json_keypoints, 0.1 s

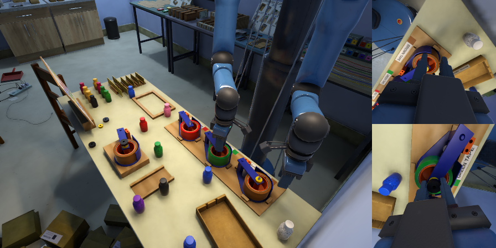R 363 90 80, -1 0 -100, -91 -41 1, 28. L 347 345 123, 0 0 -100, 87 50 0, 29. Base. Camera 828 457 694, -47 -59 -66, -78 62 0
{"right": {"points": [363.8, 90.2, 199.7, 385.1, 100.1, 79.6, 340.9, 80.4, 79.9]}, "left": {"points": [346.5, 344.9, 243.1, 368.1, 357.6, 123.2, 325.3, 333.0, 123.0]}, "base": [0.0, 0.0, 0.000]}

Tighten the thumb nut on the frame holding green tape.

{"right": {"points": [363.3, 89.2, 199.5, 390.1, 101.5, 79.6, 337.1, 77.1, 79.4]}, "left": {"points": [346.6, 344.5, 243.2, 368.2, 357.3, 123.3, 325.4, 332.7, 123.1]}, "base": [0.0, -0.1, 0.000]}
